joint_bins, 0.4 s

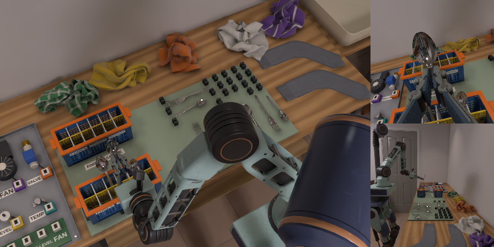R joints -51 35 24 125 -103 77 -27, 415 368 1088, 94 -1 -34, -1 -100 1, 5. Torso joints 431. Base. Camera -107 456 2134, 44 -27 -86, -49 -87 2

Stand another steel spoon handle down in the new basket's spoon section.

123 147 123 126 119 135 145 0 128 128 128 128
